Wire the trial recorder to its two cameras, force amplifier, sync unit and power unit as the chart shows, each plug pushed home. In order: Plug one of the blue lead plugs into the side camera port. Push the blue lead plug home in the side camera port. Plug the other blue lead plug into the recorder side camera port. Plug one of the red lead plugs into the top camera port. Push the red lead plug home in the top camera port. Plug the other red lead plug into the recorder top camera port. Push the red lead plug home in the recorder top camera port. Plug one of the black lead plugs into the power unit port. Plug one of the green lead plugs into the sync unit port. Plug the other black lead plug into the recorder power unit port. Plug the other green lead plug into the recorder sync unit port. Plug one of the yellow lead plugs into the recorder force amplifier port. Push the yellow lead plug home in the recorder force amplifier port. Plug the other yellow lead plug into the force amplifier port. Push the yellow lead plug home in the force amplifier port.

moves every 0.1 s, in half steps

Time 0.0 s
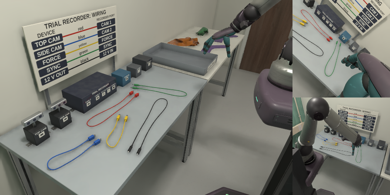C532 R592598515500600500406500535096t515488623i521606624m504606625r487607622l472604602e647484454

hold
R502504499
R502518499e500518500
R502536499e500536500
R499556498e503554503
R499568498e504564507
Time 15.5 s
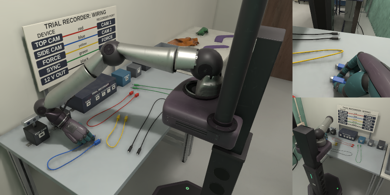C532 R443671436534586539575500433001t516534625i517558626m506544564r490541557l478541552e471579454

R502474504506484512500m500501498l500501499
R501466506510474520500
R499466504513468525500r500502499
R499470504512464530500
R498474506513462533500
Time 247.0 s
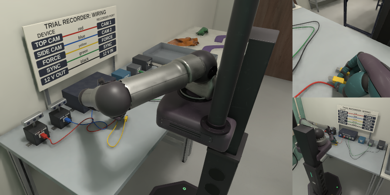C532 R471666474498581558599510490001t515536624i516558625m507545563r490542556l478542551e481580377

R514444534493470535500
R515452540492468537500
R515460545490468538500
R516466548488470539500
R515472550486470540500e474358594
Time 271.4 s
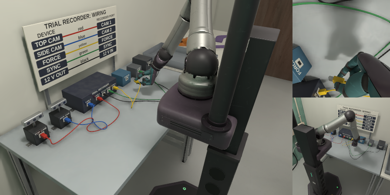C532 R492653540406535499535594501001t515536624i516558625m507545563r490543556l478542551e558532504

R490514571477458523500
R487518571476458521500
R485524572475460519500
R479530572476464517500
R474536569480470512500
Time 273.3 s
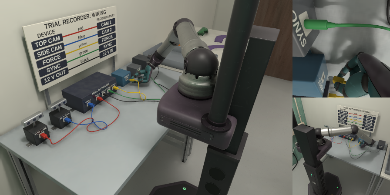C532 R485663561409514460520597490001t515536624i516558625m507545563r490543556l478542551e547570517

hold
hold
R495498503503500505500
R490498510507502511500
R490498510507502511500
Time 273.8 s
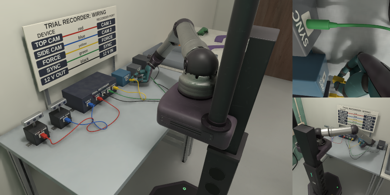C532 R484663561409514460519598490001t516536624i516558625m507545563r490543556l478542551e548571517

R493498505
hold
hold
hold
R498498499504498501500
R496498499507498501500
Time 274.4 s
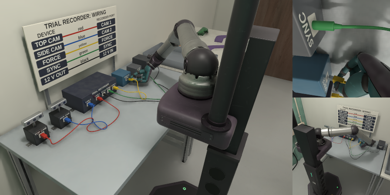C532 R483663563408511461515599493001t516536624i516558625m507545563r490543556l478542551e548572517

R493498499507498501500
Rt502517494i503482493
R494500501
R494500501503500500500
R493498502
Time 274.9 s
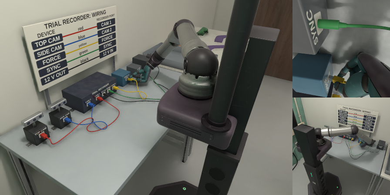C532 R482663563409512461515599496001t516536624i516558625m507545563r490543556l478542551e548571517

R490498503
hold
hold
hold
hold
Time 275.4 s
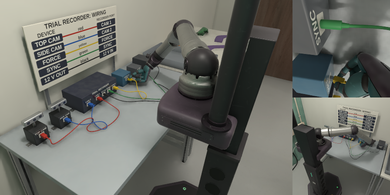C532 R481663564409513461515599497001t515536624i516558625m507545563r490543556l478542551e547572517

hold
R493496502498500499500t504525489i505474488
R490496503497500498500t505528487i506471485
R488496506495500496500t505529487i506470485
R486496505494500495500
R486496505494500495500
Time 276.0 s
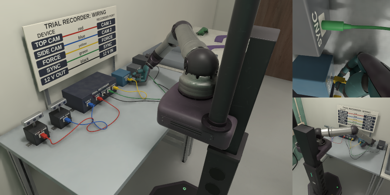C532 R481663564409513461517598495000t514537624i516558625m507545563r490543556l478542551e545573517

R483496505
R488496503497500498500
hold
hold
hold
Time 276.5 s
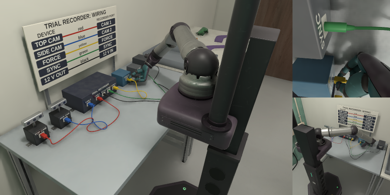C532 R480663565410515460520598491000t512538623i516559626m507545563r490543556l478542551e544575517

Rt509527488
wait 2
R494496501
R498498499t507520492i504477490
Rt502507498i501492498
Rt500499500i499501500
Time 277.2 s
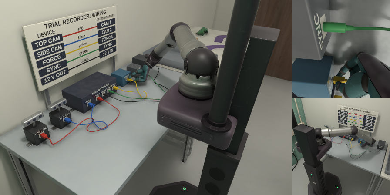C532 R480664565410514460519598492000t513537623i517560626m507545563r490543556l478542551e544575517

Rt499497500i497503500
Rt500495500i499504499
Rt502491500i499506499m500499505r500498504l500500503
Rt502492501i499506499m500499504r500499504l500499503
Rt502495501i500503500m500499508r500498507l501498506
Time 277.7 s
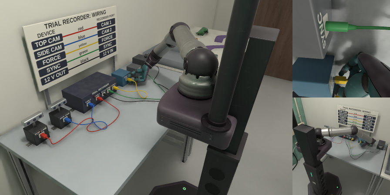C532 R479663565409514460519598492012t514528624i515567625m507544567r490542559l478541554e544575517

R502498497503500500500m499500504
R505496494514498495500i500499500m499501504r500500504l500500503
R509496489527496488500m500500502r500500502l500500502
R514494485536494483500m500500502r500500502l500500502
R516496482540494481500i500499500m500500502
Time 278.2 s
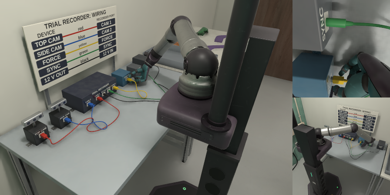C532 R481664564411525461525597505013t514528624i515567625m506544572r490541565l478540559e544567517

R516496482542492479500m500500502
R515496481542492479500m500500502r500499501l500499501
R515494481544492479500
R515494481544492479500
R512494484544492479500m500500501
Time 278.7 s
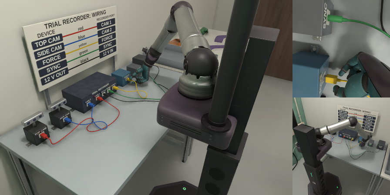C532 R484664561418547467536587533013t514528624i515567625m506544574r490540566l478539560e542551513

R506492489542492479500
R501492493542492479500
R499492494543492480500
R498494493543492480500
R498494493543492480500
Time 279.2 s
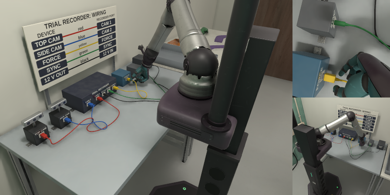C532 R485664560427565479544568558012t514528624i515567625m506544574r490540566l478539560e537541508

R498494493543494480500
R498494493544494479500
R499494492543494480500
R496494492540492481500
R499494494531494486500
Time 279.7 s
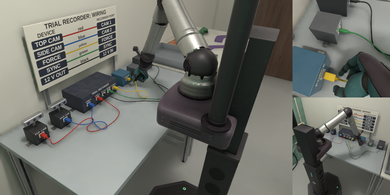C532 R485664560437578496548543576012t514528624i515567625m506544574r490540566l478539560e526535502

hold
R501498498508500496500
Rt500505500i500495500
hold
Rt500505500i500495500
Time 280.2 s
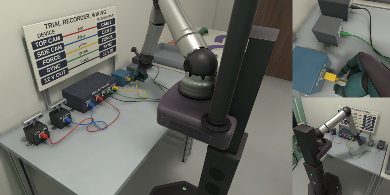C532 R484663560439580500549537579006t515531624i515563625m506544574r490540566l478539560e521535500

Rt501505500i501495500
Rt501505500i501495500
Rt500505500i500495500
Rt500505500i500495500
Rt500505500i501495500
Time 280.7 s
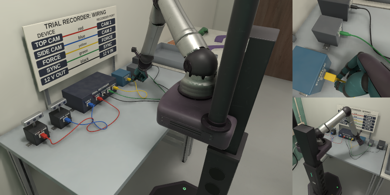C532 R484663560439580500549537579000t515538625i516557626m506544574r490540566l478539560e521535500

Rt500505500
Rt500507498i501492498m500500499l501500499
Rt502517494i503482493m500500497r500501498l501501498
Rt503525489i505473488r500500497l501500497
Rt503528487i505471486m500500497r500500497l501500497
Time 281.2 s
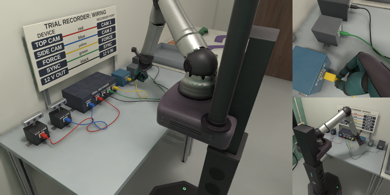C532 R485664560439580500549538579000t515540625i516554626m506544572r490540564l479539558e521535500

R494494501t503528486i505470485m500500497r500500497l501500497
R490492503t503529486m500500497r500500497
R485492506m500500497r500500497l500500498
R482492506m500500497r500500497l500500498
R480494510m500500497l500500498
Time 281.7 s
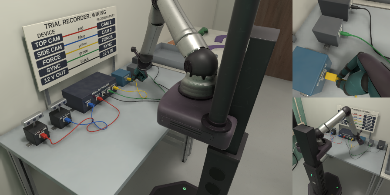C532 R484663560440580499549538578000t513543623i516554626m506544567r490540560l479539554e520535500

R478492508m500500497r500501497l500501498
R477492510
R473492512m500500497l500501498
R470492512
R469492514t506525488m500501498r499501499l500501499
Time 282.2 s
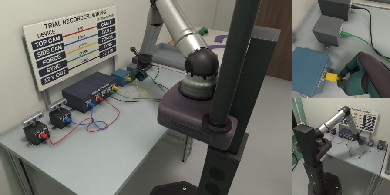C532 R484663561440580499550538578000t512544623i516555626m507544563r490541557l479540551e518535499

hold
hold
Rr500502499l500501500
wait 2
R479494501
R487498495
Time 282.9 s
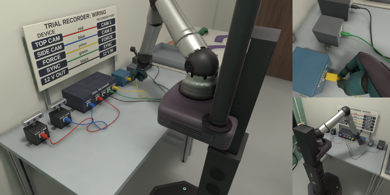C532 R483663561440580499550538578000t511544623i516555626m507545563r490543556l478542551e517535499

R485498493
R480498497
R477496500
R473494502
R472492506
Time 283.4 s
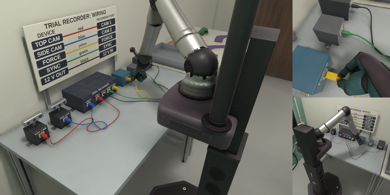C532 R483664560440580500550538578000t512545623i516554626m507545563r490543556l478542551e517535499

R469492507
R474492507
R472492506
R471490508
R470490509
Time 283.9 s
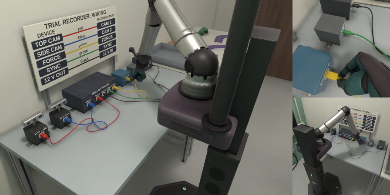C532 R482664560440580499550538578000t511546622i516555626m507545563r490543556l478542551e516536499

hold
hold
hold
R479492507t506518492i505475488
R488494503t506514494i504478491
R494496501t505512496i503481493
